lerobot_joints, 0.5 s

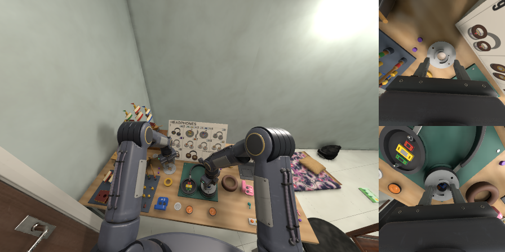R joints -22 54 -6 104 -29 31 -2, 433 -59 63, 0 0 -100, 73 -68 0, 45. L joints -8 58 -18 83 -7 40 45, 547 212 52, 0 -1 -100, 66 -75 0, 61. Torso joints 583. Base. Camera 59 11 808, 77 9 -63, 12 -99 0
{"right_j1.pos": -22.1, "right_j2.pos": 54.4, "right_j3.pos": -5.7, "right_j4.pos": 104.2, "right_j5.pos": -29.1, "right_j6.pos": 31.2, "right_j7.pos": -2.3, "right_grip.pos": 41, "left_j1.pos": -7.6, "left_j2.pos": 58.0, "left_j3.pos": -17.7, "left_j4.pos": 82.8, "left_j5.pos": -7.5, "left_j6.pos": 40.0, "left_j7.pos": 45.2, "left_grip.pos": 56, "t1.pos": 583.1, "forward.pos": 0.0, "left.pos": 0.0, "turn_left.pos": 0.0}

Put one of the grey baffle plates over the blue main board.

{"right_j1.pos": -21.8, "right_j2.pos": 56.0, "right_j3.pos": -6.0, "right_j4.pos": 104.2, "right_j5.pos": -29.9, "right_j6.pos": 29.7, "right_j7.pos": -2.7, "right_grip.pos": 38, "left_j1.pos": -6.2, "left_j2.pos": 61.7, "left_j3.pos": -17.5, "left_j4.pos": 81.8, "left_j5.pos": -7.3, "left_j6.pos": 37.0, "left_j7.pos": 45.0, "left_grip.pos": 56, "t1.pos": 583.1, "forward.pos": 0.2, "left.pos": 0.0, "turn_left.pos": 0.0}
